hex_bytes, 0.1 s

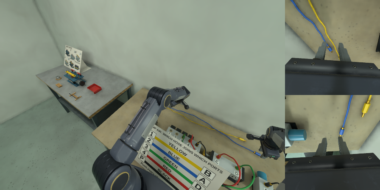R 719 702 244, 31 95 -4, 42 -10 90, 30. L 253 700 621, -11 95 29, -87 5 -48, 33. Base. Camera 796, 0 68 74, 100 0 0

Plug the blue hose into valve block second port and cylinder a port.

83485F81D7F47317BDB9076A7F986081A7427A7B44800800800
